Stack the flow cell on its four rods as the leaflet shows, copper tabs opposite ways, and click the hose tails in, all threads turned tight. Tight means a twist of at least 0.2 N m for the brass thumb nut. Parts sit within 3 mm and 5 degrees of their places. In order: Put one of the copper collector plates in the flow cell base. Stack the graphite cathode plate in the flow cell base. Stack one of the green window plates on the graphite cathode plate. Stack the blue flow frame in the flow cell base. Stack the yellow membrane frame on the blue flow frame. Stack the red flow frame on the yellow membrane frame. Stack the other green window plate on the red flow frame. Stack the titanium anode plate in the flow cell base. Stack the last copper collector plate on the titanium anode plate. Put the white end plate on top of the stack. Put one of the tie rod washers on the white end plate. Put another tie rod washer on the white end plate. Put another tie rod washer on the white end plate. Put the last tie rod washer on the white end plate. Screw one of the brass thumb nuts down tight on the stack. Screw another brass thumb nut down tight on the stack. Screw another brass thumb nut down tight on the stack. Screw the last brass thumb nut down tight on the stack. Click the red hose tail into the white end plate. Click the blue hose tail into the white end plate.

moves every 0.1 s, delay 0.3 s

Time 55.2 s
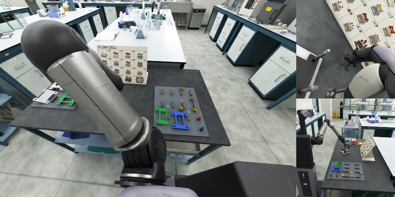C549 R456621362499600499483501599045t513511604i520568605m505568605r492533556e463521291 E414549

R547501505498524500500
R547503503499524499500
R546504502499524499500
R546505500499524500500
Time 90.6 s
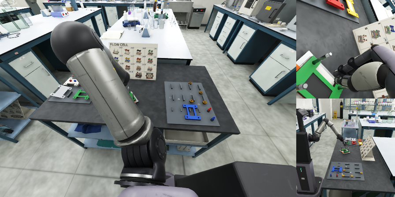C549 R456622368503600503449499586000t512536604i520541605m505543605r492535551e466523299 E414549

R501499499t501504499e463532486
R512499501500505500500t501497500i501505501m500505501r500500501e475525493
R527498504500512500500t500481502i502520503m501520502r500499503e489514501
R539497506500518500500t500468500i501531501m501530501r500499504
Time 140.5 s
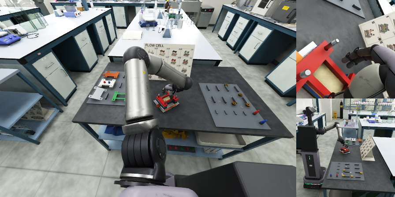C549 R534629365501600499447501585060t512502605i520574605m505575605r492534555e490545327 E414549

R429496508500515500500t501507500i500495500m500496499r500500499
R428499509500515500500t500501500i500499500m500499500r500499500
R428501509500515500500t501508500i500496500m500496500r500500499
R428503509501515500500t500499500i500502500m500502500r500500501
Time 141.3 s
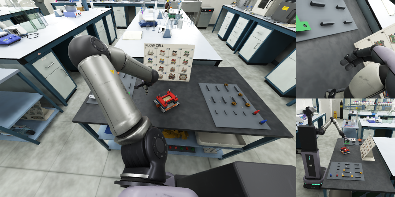C549 R493621371501600499475501597046t513510605i520569605m505569605r492534555e463531306 E414549

R438506507500513500500e503494496
R447503508502511501500e494502496
R455502508503509501500e470523486
R463509506502507501500e461535484
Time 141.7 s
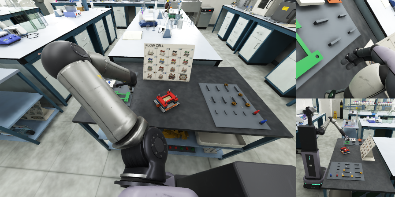C549 R470624374500600499492501600052t513508605i520571605m505572605r492534556e456531298 E414549

R471518502500506500500e467536490
R483518501e482525498
hold
hold
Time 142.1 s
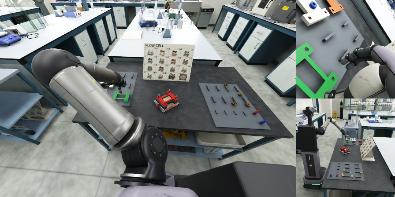C549 R453626376500600501503499600052t513508605i520571605m505572605r492534556e449536295 E414549

hold
hold
hold
hold
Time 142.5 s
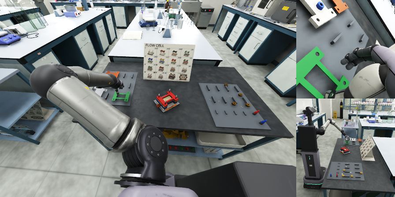C549 R449631377500600500507500600052t513508605i520571605m505572605r492534556e444542294 E414549

hold
R501498499
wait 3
R500508499
R500516500
R501521500
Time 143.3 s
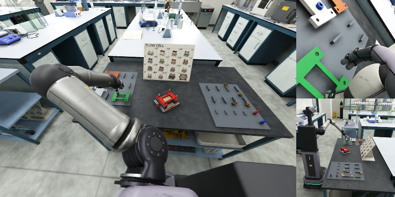C549 R449630377500600500507500600052t513508605i520571605m505572605r492534556e445541294 E414549

R501522500499500500500e509503518
R501520499e504507514
R500518499
R500513498
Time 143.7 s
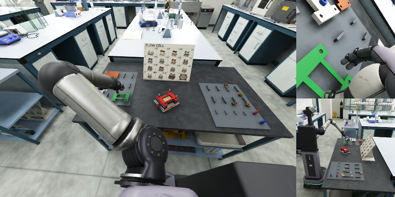C549 R450635377500600500507500600052t513508605i520571605m505572605r492534556e446542297 E414549

hold
hold
hold
hold
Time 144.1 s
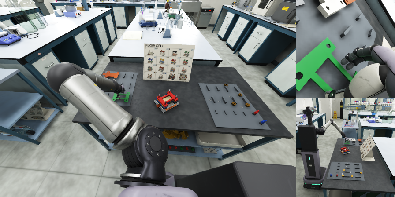C549 R450642377500600499507501600052t513508605i520571605m505572605r492534556e447545301 E414549

hold
hold
R500500500
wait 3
Rt500499500i500496500m500496500
Ri500495500m500495500
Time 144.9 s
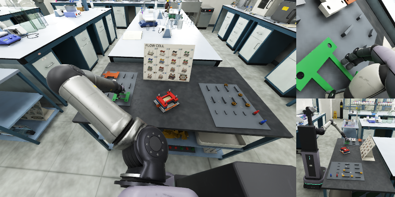C549 R449642377500600499507501600052t513507605i520571605m505572605r492534556e446546301 E414549

hold
Rt500499500i500501500m500495500
Ri500499500m501500500
Rt500507500i500497500m500498500r500500499
Rt500508500i500496500r500500497
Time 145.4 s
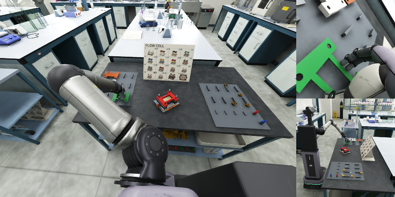C549 R449642377500600499507501600050t513506605i520568605m505568605r492534556e446546301 E414549

hold
Rt500507500i500496500m500496500
Rt501507499i500495499m500495499r500500498
Rt501508499i500494499m500494499r500500498
Rt501509499i500494499m500494499r500500498
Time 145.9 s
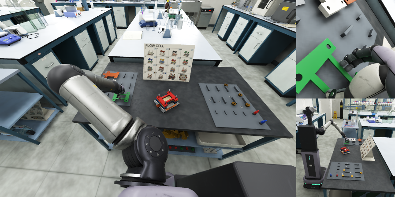C549 R449642377500600499507501600043t512511605i520566605m505567605r492534553e446546301 E414549

Rt501511499m500493499r500500498
Rt501512499i499494500r500500498
Rt501514498r500500498
Ri499494499m500493498r500501498
hold
R501495498
R501486498r500501499e501492494
R507477498500499500500e500489490
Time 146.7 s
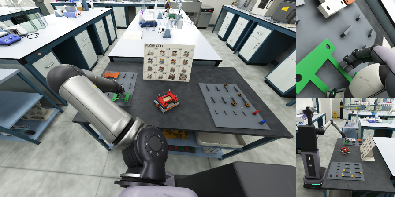C549 R449642377500600500507500600041t512511605i520563605m505565605r492534549e446546301 E414549

R515473496500497500500e499489488
R529474494500495500500e500490490
R543475493500491500500
R555476492500489500500
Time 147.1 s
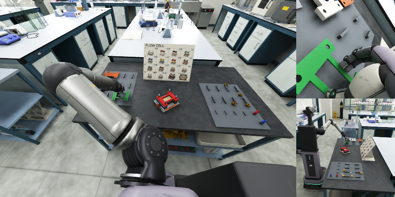C549 R451637377500600499506501600041t512510605i520563605m505565605r492536548e446544299 E414549

R561476491501487500500
R563476490501487500500
R564476490501486500500
R565477490500486500500
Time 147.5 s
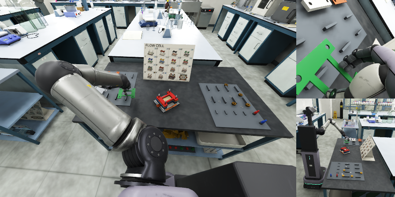C549 R465629375500600499496501600041t512511605i520563605m506565605r492536548e446541296 E414549

R565477490500486500500
R565481489500487500500
R566486489500486500500
R567492488500486500500
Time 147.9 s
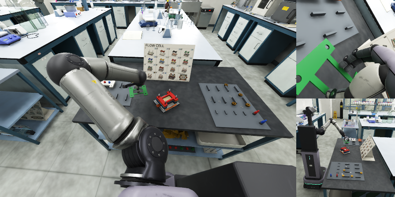C549 R486621372500600500480500598041t512511605i520563605m506565605r492536548e451539301 E414549

R568497489500486500500
R567499489500486500500
R566500489500486500500
R558504490500488500500
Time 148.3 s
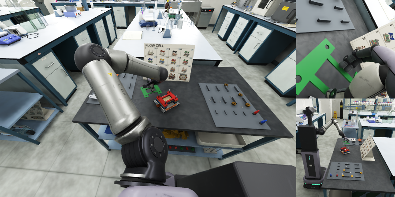C549 R508617369500600500465500594041t512511605i520563605m506565605r492536548e463537312 E414549

R545509492500491499500
R529511494500494499500
hold
R505503498
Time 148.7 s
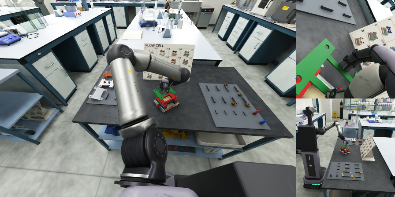C549 R529618366499600500451499587041t512511605i520563605m506565605r492536548e479542324 E414549

hold
hold
hold
hold
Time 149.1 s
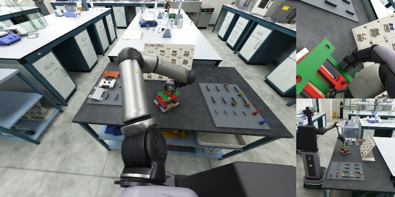C549 R535620365500600500447500585041t512511605i520563605m506565605r492536548e485546328 E414549

hold
R498499499
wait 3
R498504501500501501500
R497508502500502501500
hold
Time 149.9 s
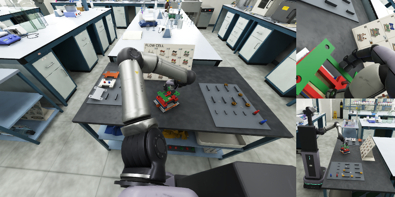C549 R535620365500600500447500585041t512511605i520563605m506565605r492536548e485546327 E414549

hold
R499501499500501500500
hold
hold
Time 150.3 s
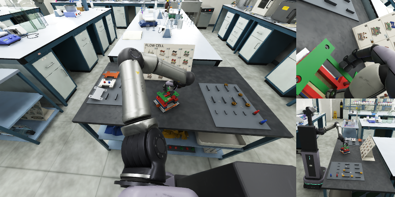C549 R534623366499600500449500586041t512511605i520563605m506565605r492536548e486546328 E414549

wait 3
R500500499
hold
R500501499
R499501499
R499502499
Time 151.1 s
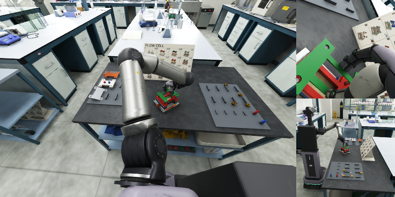C549 R534623366499600500449500586041t512511605i520563605m506565605r492536548e486546328 E414549

R499502499
hold
hold
R499500499
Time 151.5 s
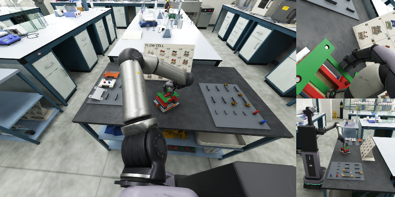C549 R534624366499600500449500586041t512511605i520563605m506565605r492536548e486547328 E414549

hold
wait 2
R500505499
R500510499
R500515500
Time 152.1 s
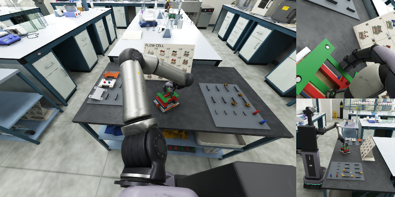C549 R534624366499600500449500586041t512511605i520563605m506565605r492536548e486547328 E414549

R499515500
R499513499
R499510499
R500507499
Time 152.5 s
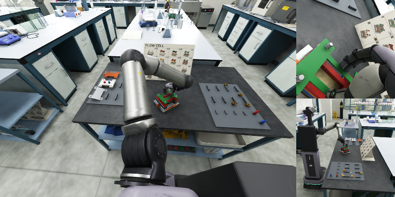C549 R534628366499600500449500586041t512511605i520563605m506565605r492536548e487548329 E414549

R500505499
hold
Rr500501499
Rt501509499i500498500m500496499r500500501
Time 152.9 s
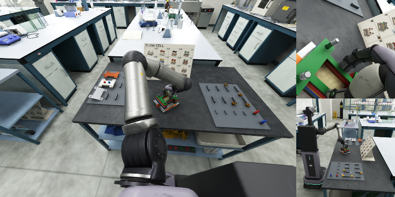C549 R534632366499600500449500586041t512511605i520563605m506565605r492536548e488549330 E414549

Rt501501500i500505500m500503500r500499504
Rt501495500i500510500m500508500r500497506
Rt500494500i500511500m500508500r500498506
Rt500493500i500507500r500499505
Rt500495500
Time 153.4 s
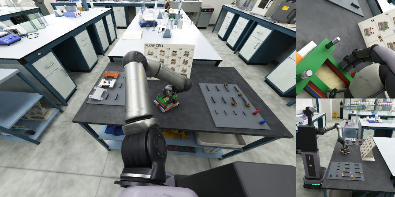C549 R534632366499600500449500586042t512511604i520565605m506567605r492535550e489550330 E414549

Rt500498500
hold
Rt500501500
hold
hold
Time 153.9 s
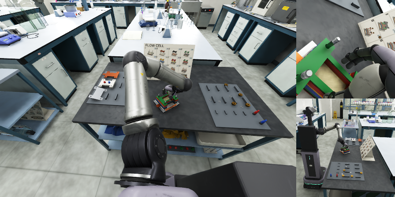C549 R534632366499600500449500586057t512504605i520574605m506574605r492534556e489550330 E414549

R497484500t500502500i500498500m500499500
R493470500500499500500t500507500i500496500m499496500r500500499
R477465502501495501500t500502500i500499500m500499500r499500500
R459471504502491502500t500507500i500496500m500496500r500500499e473481485
R443482507503487502500t500498500i500501500m500501500r500500501
R436491509504486502500m499500500
R432497509504485503500t500497500m500501500
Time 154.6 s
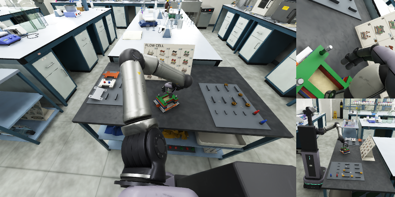C549 R532625366499600500448499586050t513509605i520571605m505571605r492534555e485546328 E414549

R432499508504485504500
R432500508503485504500
R432501509503485503500
R432502509503485503500
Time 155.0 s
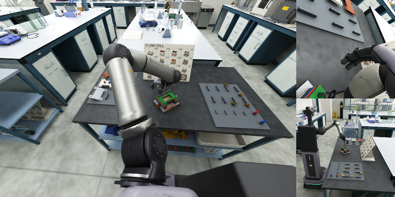C549 R512621369496600504436495577052t512508605i520572605m505571605r492534556e476540322 E414549

R432503509503485504500e484499490
R433503508503485504500
R433503509503485504500
R433503509503485504500
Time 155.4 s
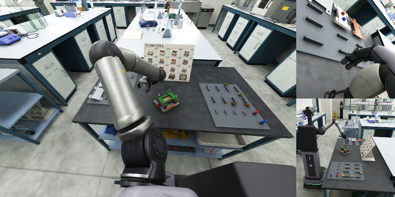C549 R489622372492599506424490564052t512507605i520572605m505571605r492534556e470537316 E414549

R433503509503485505500
R433503509502485505500e491511501
R433502509502485505500e490514503
R433503509502485505500e490517504
